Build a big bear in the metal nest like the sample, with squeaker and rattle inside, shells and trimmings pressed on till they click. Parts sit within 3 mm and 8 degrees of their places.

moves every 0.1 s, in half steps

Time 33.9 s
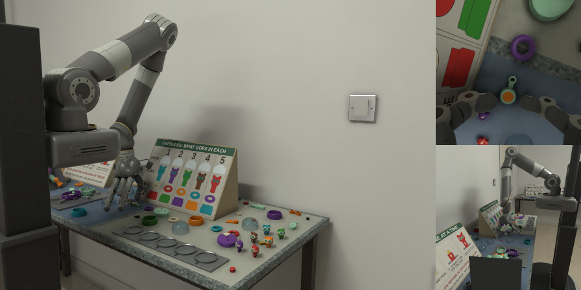C509 R421603583513599495466500406031t500472658i530624657m500526660r470625657e452448558

R500510498
hold
hold
Rt500505500m500496500
Rt500506500m500495500
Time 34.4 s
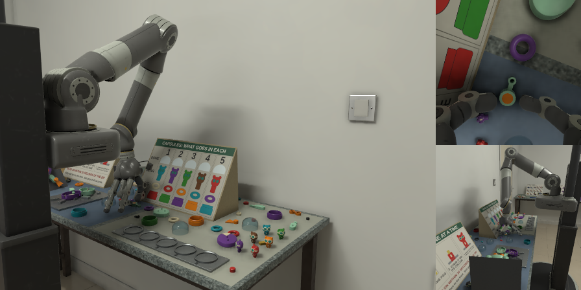C509 R421604582513599495466500406030t500473658i530624657m500525660r470625657e452449559

Rm500495500
Rt500504500m500495500
Rm500495500
Rt500503500m500495500
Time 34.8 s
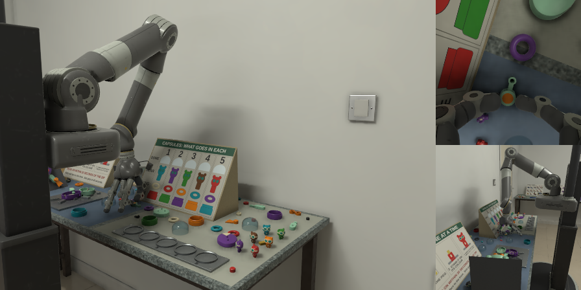C509 R421604582513599495466500406018t500478658i530624657m500519660r470625657e452449559

Rt500503500m500495500
Rt500500499i500499501m500498499r500499501
Ri500496504r500495504
R500500500i500494505r500494505
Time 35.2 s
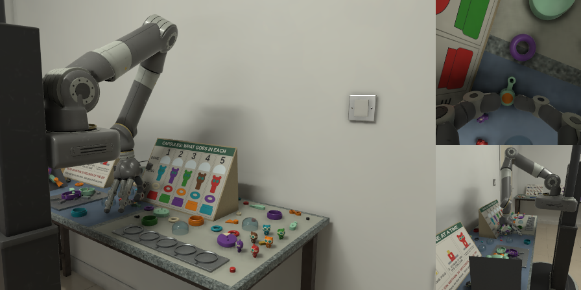C509 R421604582513599495466500406017t500478658i530623659m500518660r470622659e452449559

R500496500t500502499i500495504m500497499r500494505
R500494500
R500492500i500497502r500497503
R500486500
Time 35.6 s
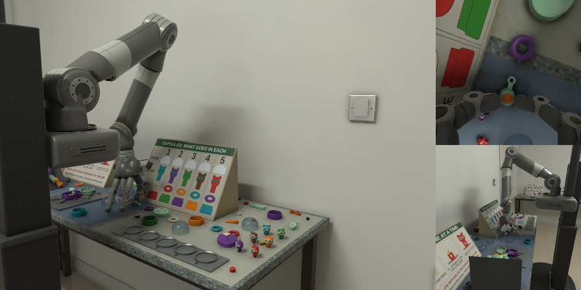C509 R421603582513599495466500406017t500478658i530617663m500518661r470618663e452448559

R500480500
R500476500i500499501r500502498
R500476500
R500480500
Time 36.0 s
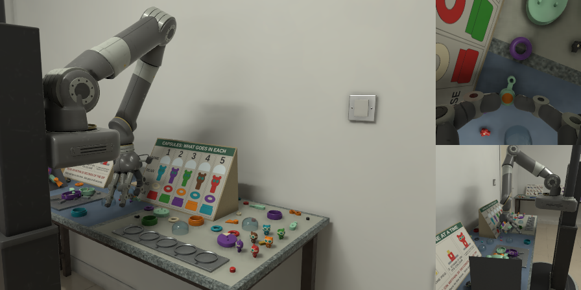C509 R421598582513599495466500406017t500478658i530616664m500518661r470619662e451444556

R500486500r500498501
R500494498
hold
hold
R495490505500504500500
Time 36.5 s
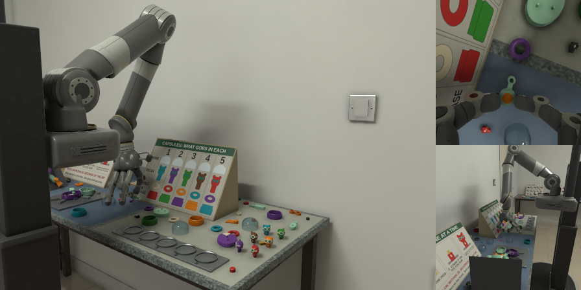C509 R421596582513599495466500406017t500478658i530616664m500518661r470616664e451443555

R490480510500510500500
R479480519500522500500
R465486529500534500500
R449490538500544500500e488520524
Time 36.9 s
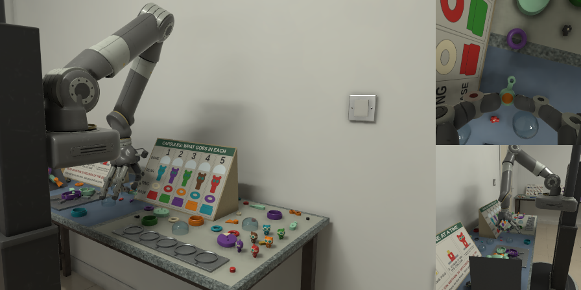C509 R416592586512599493451500413017t500478658i530616664m500518661r470616664e449442555

R435492546500552500500
R428496553500554500500
R423498558500554500500
R419498559500548502500
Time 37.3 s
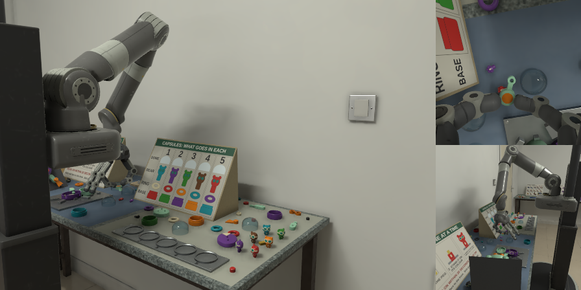C509 R403591596509599489423500436017t500478658i530616664m500518661r470616664e443448564

R421500560500542502500
R421500560500538500500e459536540
R421500560502532500500e457536537
R421502560502524500500e451534536
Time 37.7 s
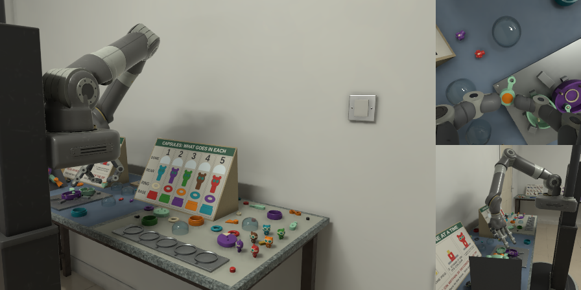C509 R385591609505599486406500465017t500478658i530616664m500518661r470616664e434456573

R426502554502518500500e450532532
R452502534500510500500
R477500516
R484500513502502502500
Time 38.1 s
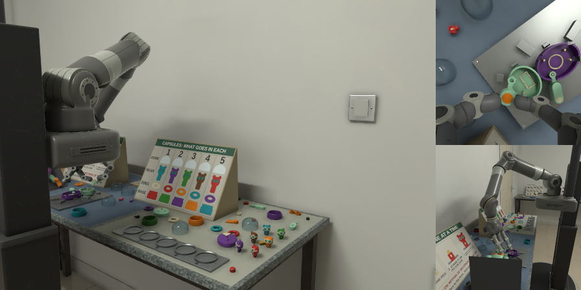C509 R371592620504599486403500476017t500478658i530616664m500518661r470616664e425461578

R475504518
R465514525502502500500
R463522526
R477516516
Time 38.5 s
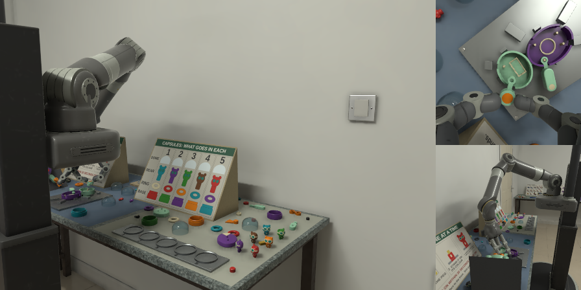C509 R365594624503599486403500477017t500478658i530616664m500518661r470616664e419466581

hold
hold
hold
R502502500
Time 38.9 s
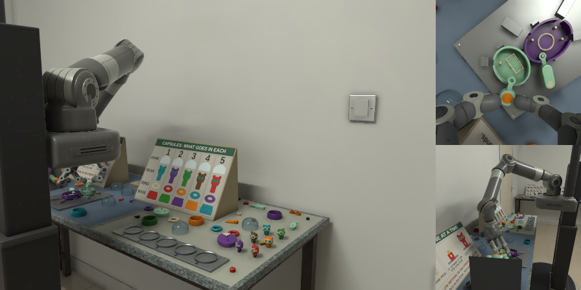C509 R363595625503599487403500477017t500478658i530616664m500518661r470616664e419467581

R502504500
R502504500
R502504500
R500508500
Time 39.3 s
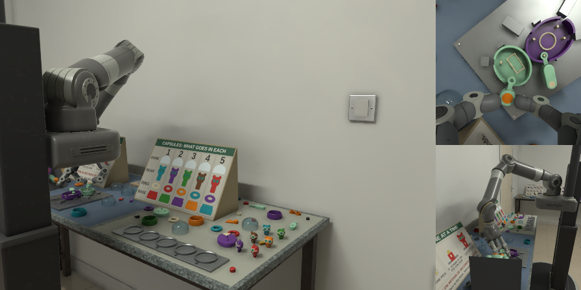C509 R363596625503599487403500477017t500478658i530616664m500518661r470616664e419467582

R500510500
R500510498
R500510498
R500508500
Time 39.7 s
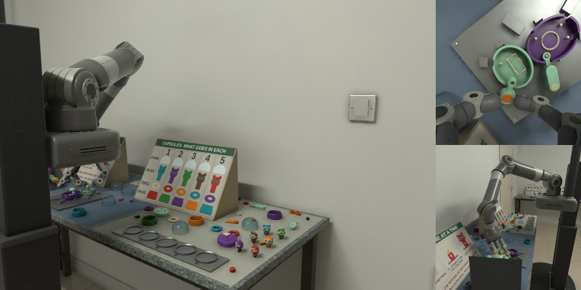C509 R363599625503599487403500477017t500478658i530616664m500518661r470616664e418469582

R500506500
R500508500
R500508498
hold
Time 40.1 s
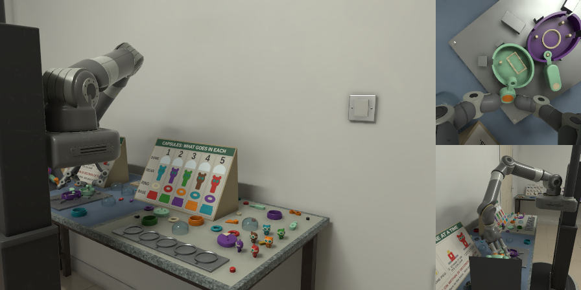C509 R363599626503599487403500477017t500478658i530616664m500518660r470616664e418469582

hold
R502494498
R502484498
R500476498
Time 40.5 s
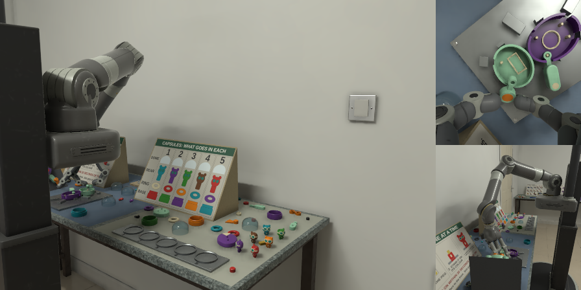C509 R363598625503599487403500477017t500478658i530616664m500518661r470616664e418468582

R500474498
R500484500
hold
hold
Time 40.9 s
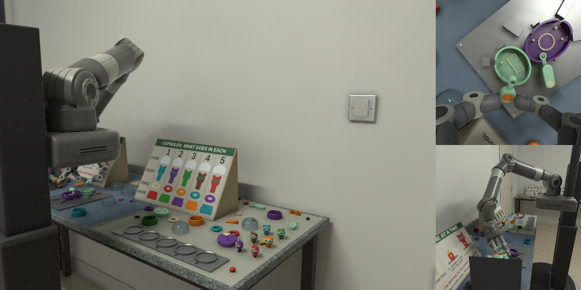C509 R363594625503599487403500477017t500478658i530616664m500518661r470616664e419466581

hold
R500486500
R502472498500498500500
R512466488504490501500
